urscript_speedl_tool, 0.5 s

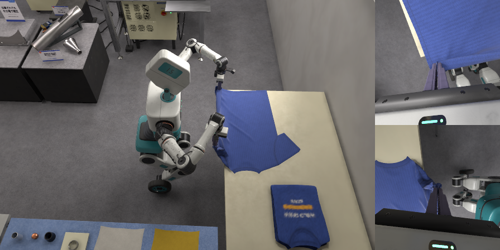R 139 1483 876, 0 100 0, -97 0 25, 4. L 206 1551 1395, 0 100 0, -18 0 -98, 4. Base. Camera 2446, -2 83 56, 100 2 0

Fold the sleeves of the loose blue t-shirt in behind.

speedl(in_tool([-0.009, -0.012, -0.011, 0.00, 0.00, -0.05]), a=5) # right
rq_move(255) # right
speedl(in_tool([-0.008, 0.002, -0.002, 0.00, 0.00, 0.00]), a=5) # left
rq_move(255) # left
set_base([0.000, 0.000, 0.000])
